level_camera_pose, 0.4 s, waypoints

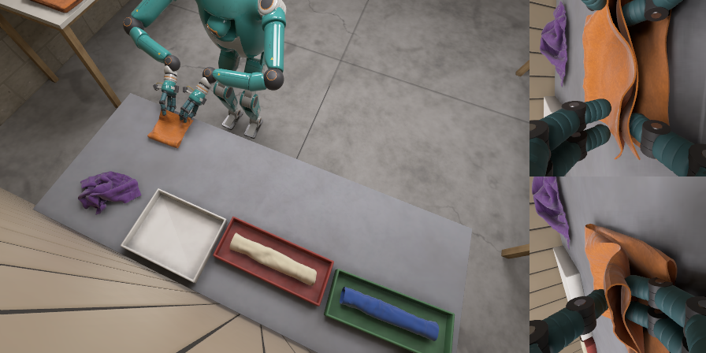R -444 1076 819, -13 45 -88, 18 89 42, 10, tips 0 -14 145, 12 13 146, -12 12 146. L -351 1080 788, -52 47 -72, 18 88 44, 11, tips 0 15 145, 12 -13 146, -12 -13 146. Base. Camera 1116, 2 91 42, 100 -2 0
R389769455487545412518589542010t500500500i500500500m500500500 L412770447448547428518588544011t500500500i500500500m500500500 B500500500

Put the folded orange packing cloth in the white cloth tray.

R389769455487545412519589542016t500497500i500503500m500504500 L412770447448546428518588544016t500502500i500497500m500497500
